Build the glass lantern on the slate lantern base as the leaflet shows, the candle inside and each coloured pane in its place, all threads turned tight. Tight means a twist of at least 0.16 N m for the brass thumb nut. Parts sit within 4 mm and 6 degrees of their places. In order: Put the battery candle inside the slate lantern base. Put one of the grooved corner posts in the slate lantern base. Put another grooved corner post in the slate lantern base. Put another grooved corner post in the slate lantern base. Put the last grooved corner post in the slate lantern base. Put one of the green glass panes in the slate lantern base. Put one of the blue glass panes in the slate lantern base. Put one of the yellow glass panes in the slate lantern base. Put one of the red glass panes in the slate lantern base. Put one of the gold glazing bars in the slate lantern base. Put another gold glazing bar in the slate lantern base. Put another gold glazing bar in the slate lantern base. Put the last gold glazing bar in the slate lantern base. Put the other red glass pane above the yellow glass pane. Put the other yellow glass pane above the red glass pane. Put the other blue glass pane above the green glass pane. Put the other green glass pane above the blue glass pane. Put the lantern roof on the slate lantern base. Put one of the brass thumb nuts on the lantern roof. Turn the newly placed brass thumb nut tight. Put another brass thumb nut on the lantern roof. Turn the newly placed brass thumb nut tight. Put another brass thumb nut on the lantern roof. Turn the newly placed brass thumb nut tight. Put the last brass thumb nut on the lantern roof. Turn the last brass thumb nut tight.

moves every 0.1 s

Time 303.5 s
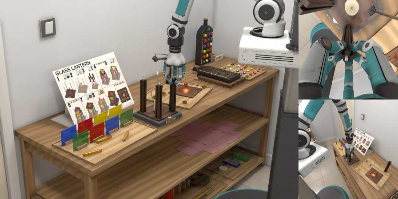C523 R528696777499600498568502573017t500480646i516496645m506513645r493513645l483496645e564539763

R501504500i500499500r499500500l500499500
Rt500500499i500500499m501500499r499500499l500499499
Rt500500499r499500499
Rt500498499i502499499m503502500r498502499l499499499
Rt500494500i508496500m508507501r493507501l493497500
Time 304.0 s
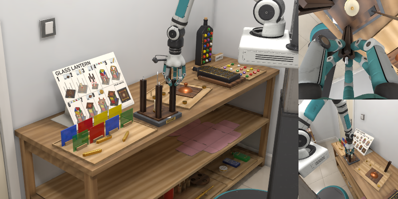C523 R528698777499600498568502574022t500476646i519496646m507515644r491515644l481495645e564540763

Rt500491500i512495500m511511502r491510502l489495501
Rt500494501i509496501m508508502r493508502
Rt500498500i504498501l495498501
Rl499500501
Rt500501500
R501496500
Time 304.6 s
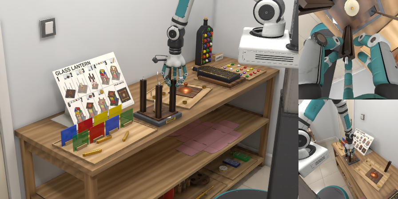C523 R528697777499600498568502574044t500470646i528491647m517524646r483524646l471491647e564540763

R501487500
R501477500
R502470501
R501471502
R501479506
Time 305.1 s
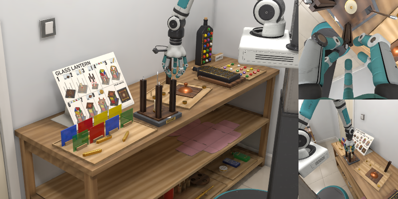C523 R528685777498600499568502574044t500470647i528491647m517524646r483524646l472491647e571532760

R501488514500499499500t500499500i501500500m501501500r499501500l499500500
R501495526501498499500
R501498538502497500500
R501500549502497500500
R502500555502497500500
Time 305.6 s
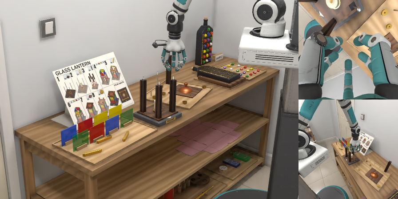C523 R528683797499600501564500577046t500469647i529491647m518525646r482525646l471491647e574533767

R502501558502496499500
R501502558503496499500
R501502558503496500500
R501502557503496500500
R501502557503497499500
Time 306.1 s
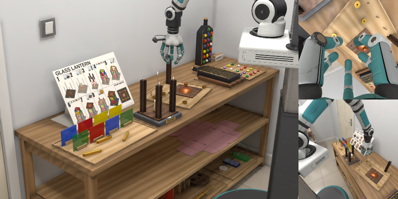C523 R528684828500600504559496581046t500469647i529491647m518525646r482525646l471491647e575541781

R501503557503497499500
R501503557503496500500
R502503557504496500500
R501503557504496500500
R501504557503496499500
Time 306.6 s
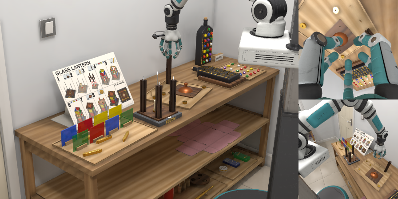C523 R527687860501600509553492585046t500469647i529491647m518525646r482525646l471491647e575554794

R501504557503496499500
R501504555503497499500
R501503549503497500500
R501503540503497500500
R501503527
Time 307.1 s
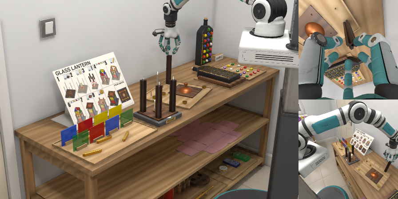C523 R527689887502599513548488587046t500469647i529491647m518525646r482525646l471491647e576574805

R501506515
R500509506
R500510501
hold
hold
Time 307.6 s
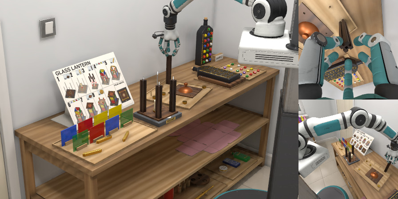C523 R527693890501599513548487587046t500469647i529491647m518525646r482525646l471491647e576581808

hold
hold
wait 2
R501499497
hold
R500498498
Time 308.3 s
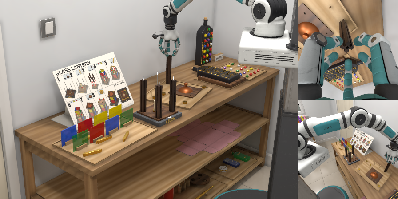C523 R527693889501599514548487587046t500469647i529491647m518525646r482525646l471491647e576580807

hold
hold
R501504499500499500500
R501509499
R501513499
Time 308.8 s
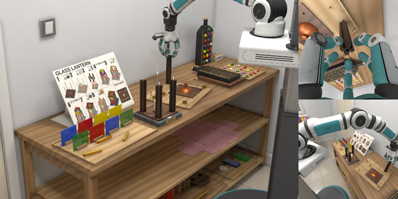C523 R527696889501599513547488588046t500469647i529491647m518525646r482525646l471491647e576582808

R501513499t500502500i498500500m499499500r500499500l502500500
R501511499t500505500i495501500m497496500r502496500l505501500
R501508498t500508500i492502500m495493500r504494500l509502500
R501503499t500510500i490503500m494491500r506492500l511503500
Rt500508500i495502500m494491500r507491500l505502500
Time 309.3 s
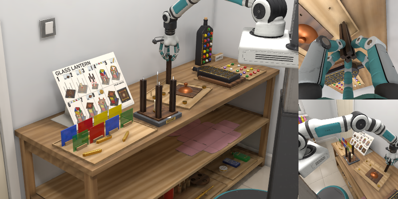C523 R527701889501599513547487588029t500478647i521493647m513518647r486519647l479493647e576587808

R501499499t500505500i494502500m497496500r503496500l505502500
Rt500500499i495502500m499499500l504502500
Rt500513493i483506490m490486490r510486490l518506490
Rt500524484i469510476m481473476r519473477l531510476
Rt500531478i462512465m477467466r523467467l539512465
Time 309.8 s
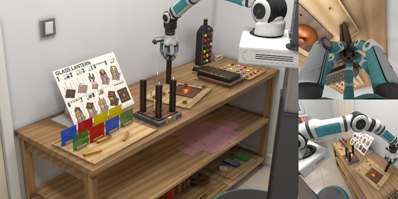C523 R527701889501599513547488588019t500481646i517495646m508515645r492515645l483495646e576587808

Rt500531478i461511465m480466467r519467468l539511464
Ri462508467m483467469r516468470l538507467
hold
R501493499t500531477i462508466m484467469l538506466
R501484499
R500474499
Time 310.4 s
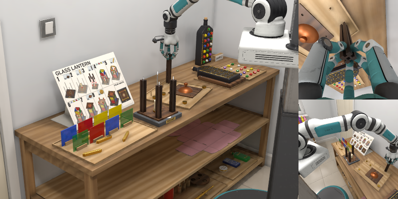C523 R527700889501599513547488588017t500481645i516497645m506514644r494514644l484498645e576585808

R500467499m485467470r514468471l539506466
R500468498
R500476496
R499483488i461508465m486467471r513468472l539506465
R497484478500502500500
